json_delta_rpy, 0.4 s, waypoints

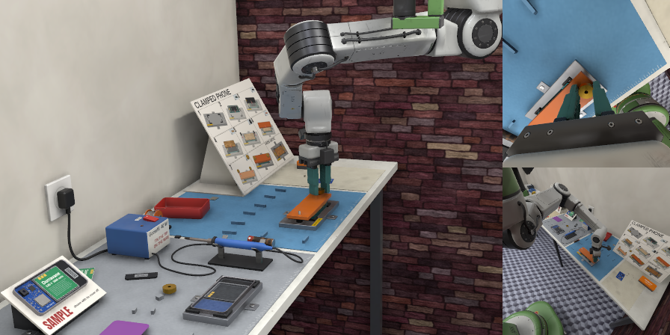R 700 -61 871, 0 0 -100, -60 -80 0, 27. Base. Camera 195 1702 1448, 35 -90 -27, -93 -36 -4

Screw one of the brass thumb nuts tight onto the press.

{"arm": {"position": {"x": 0.2, "y": 0.1, "z": -0.4}, "rotation": {"roll": 0.0, "pitch": 0.0, "yaw": -1.1}, "grip": 0.44}, "base": {"forward": 0.1, "left": 0.0, "turn_left": 0.0}}
